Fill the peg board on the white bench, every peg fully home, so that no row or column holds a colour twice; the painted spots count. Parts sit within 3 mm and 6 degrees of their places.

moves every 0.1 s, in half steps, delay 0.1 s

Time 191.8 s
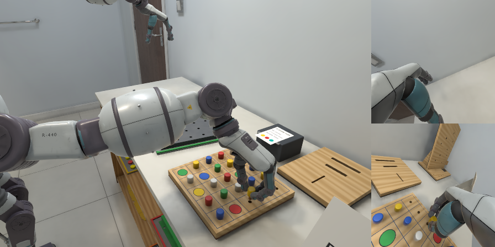C528 R538613363500600500577500436010t521544653i533573654m509574654e405564350 L464545569500600500423500437119t522514652i530370654m506370654e330479574

R500514500
Rt500510497i499496499
hold
hold
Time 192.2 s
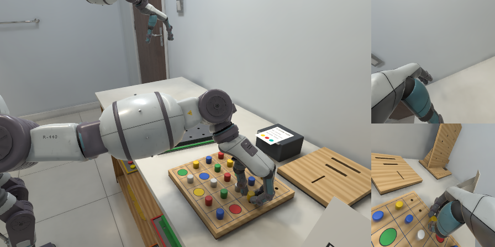C528 R538615363500600501577500436010t521544653i533573654m509574654e405564351 L464545568500600500423500437119t522514652i530370654m506370654e330479574

R500514500
R500526500e500500500
R498524500
hold
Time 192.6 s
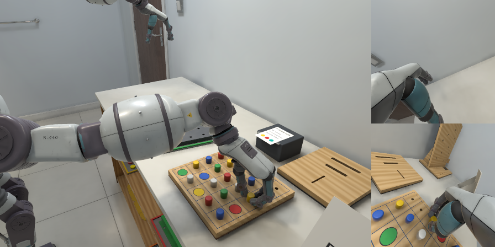C528 R538618363500600501577500436010t521543653i533573654m509574654e405564351 L464545569500600500423500437119t522514652i530370654m506370654e330479574

Rt501512496
Rt501514495i499495498m499492497
Rt501516495i499494498
Rt500508498i500497499m500496498
